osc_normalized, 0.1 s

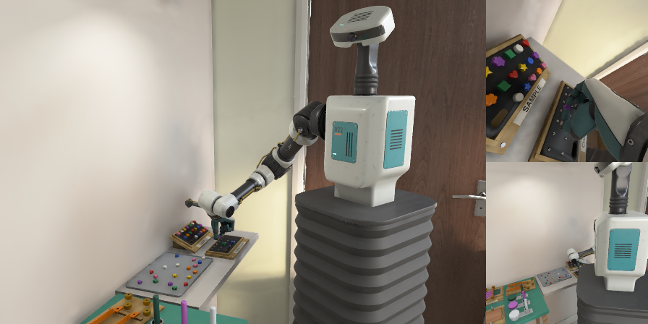R 148 -538 855, -3 -3 -100, -84 -55 4, 3, tips 17 33 106, 18 58 108, 7 44 69, -10 41 61, -21 40 56. Base. Camera 883 671 1445, -56 -80 -19, -82 57 0

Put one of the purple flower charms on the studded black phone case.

[0.005, 0.003, -0.001, 0.000, 0.000, 0.000, 0.97, 0.000, 0.000, 0.000, 0.000, 0.000, 0.000, 0.000, 0.000, 0.000, 0.000, 0.000, 0.000, 0.000, 0.000, 0.000, 0.000, 0.000, 0.000]
